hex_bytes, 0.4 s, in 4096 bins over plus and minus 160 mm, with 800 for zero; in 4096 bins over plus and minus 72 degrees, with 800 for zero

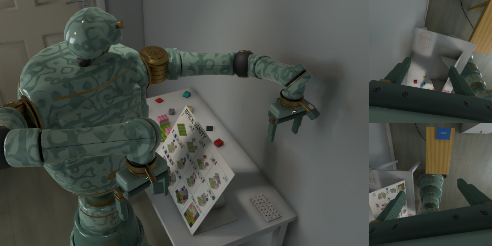R -84 791 661, 0 100 0, -77 0 -64, 110. L 324 864 1006, -1 100 2, -90 0 -43, 81. Base. Camera 1302, 1 63 77, 100 -2 0

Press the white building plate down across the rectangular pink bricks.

7FC7FE7FE8008008000005EB68DBBA800800800429800800800
